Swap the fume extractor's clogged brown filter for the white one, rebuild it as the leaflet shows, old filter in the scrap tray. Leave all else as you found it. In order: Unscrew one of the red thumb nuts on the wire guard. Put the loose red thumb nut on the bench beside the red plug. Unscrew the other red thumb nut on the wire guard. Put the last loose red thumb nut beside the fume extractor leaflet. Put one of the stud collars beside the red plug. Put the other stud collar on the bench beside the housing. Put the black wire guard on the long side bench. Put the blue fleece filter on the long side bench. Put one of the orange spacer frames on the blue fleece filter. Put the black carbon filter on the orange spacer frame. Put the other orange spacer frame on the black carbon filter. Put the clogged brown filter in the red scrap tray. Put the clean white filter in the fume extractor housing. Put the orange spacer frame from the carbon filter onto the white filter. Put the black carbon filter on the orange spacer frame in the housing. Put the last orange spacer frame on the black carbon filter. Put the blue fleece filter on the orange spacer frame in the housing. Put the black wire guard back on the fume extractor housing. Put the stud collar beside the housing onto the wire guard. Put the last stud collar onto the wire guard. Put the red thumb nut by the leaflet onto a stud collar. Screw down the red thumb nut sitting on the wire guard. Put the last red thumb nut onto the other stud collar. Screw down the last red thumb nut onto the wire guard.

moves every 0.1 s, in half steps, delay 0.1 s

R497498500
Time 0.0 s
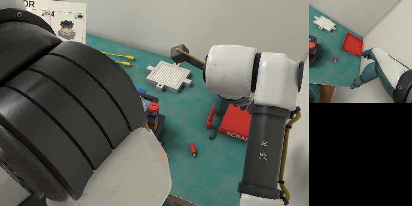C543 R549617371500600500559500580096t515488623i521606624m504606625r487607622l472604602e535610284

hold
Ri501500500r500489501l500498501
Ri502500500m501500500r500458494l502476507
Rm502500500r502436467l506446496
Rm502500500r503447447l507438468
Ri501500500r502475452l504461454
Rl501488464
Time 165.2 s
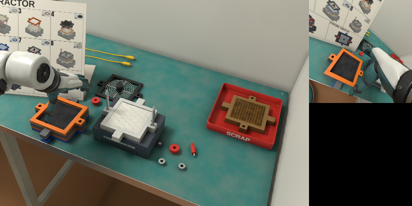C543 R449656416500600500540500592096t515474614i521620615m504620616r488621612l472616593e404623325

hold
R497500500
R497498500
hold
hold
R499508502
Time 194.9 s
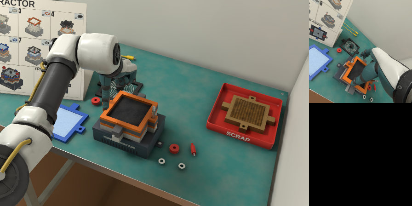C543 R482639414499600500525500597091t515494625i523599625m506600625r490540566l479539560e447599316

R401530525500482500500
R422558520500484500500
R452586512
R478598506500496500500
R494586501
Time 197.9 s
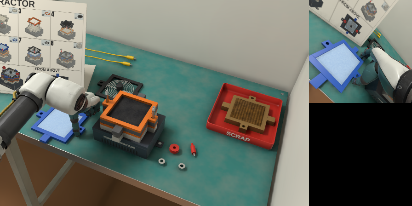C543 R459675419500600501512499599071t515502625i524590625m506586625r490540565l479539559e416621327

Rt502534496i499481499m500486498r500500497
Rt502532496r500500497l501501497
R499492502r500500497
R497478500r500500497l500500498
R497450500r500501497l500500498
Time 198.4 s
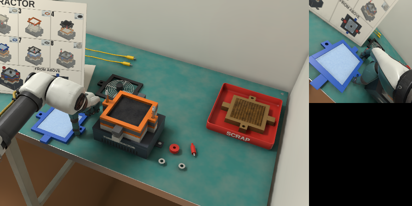C543 R459674419500600500512500599068t515504625i524589625m507585625r490540561l479540555e416620327

R497420500
R500398500r500501497l500501498
R502388501
R513388499
R528390498500502500500t503532497i498481499r500501499l500501499
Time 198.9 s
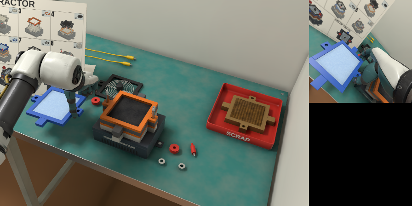C543 R459653419500600500512500599068t515504625i524589625m507585625r490541557l478541552e423617323

R549400493
R567414492
R584430489r499501499
R593444488499502502500
R601460486
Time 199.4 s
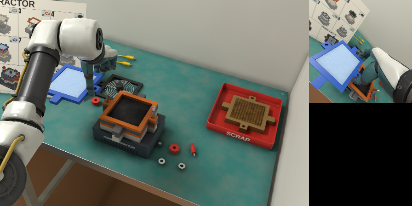C543 R475632416500600500513500599068t515504625i524589625m507585625r490542556l478541551e446601318

R606474485500502503500
R609492485502502504500
R609506485502502504500
R598516487502502504500
R579522490500502503500
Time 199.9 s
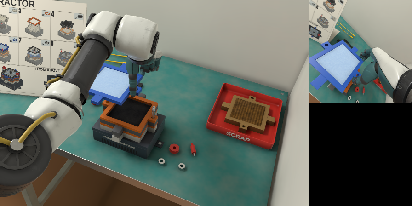C543 R502629412497600501515500599068t515504625i524589625m507585625r490542556l478541551e458586320

R549526493
R520530497500500500500
R501526498500500500500
R497514498
hold
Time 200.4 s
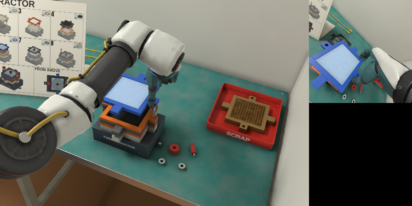C543 R511636411495600501515500599068t515504625i524589625m507585625r490542556l478541551e458589327

Rt504532497r500501500
R497498500
hold
hold
hold
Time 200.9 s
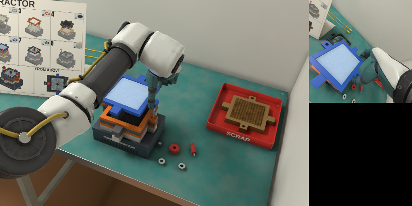C543 R511636411495600501515500599068t517504625i524589625m507585625r490543556l478541551e458590328

hold
R496494499
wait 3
R497500500500496500500
R498502503500492500500
R498504503t501532496
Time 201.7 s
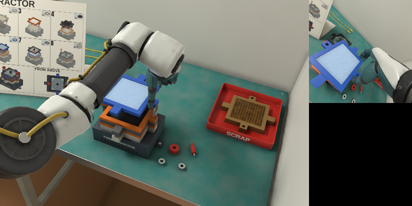C543 R511637411495600501514500599068t517504625i524589625m507585625r490543556l478541551e458590328

R499504502
R498508499
R497508500
R497510500
R497508500
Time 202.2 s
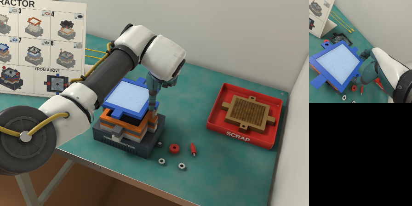C543 R511639412495600501512500599068t516504625i524589625m507585625r490543556l478541551e457591330

R496506499
R496502499
hold
R498498499
hold
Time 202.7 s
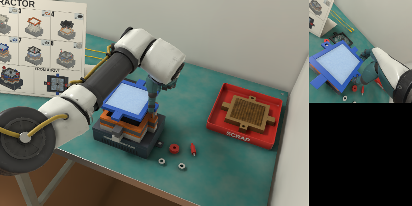C543 R511641412495600501512500599068t516504625i524589625m507585625r490543556l478541551e456592330

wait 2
R497504500
R496514499
R496526499
R497532498
R497528500
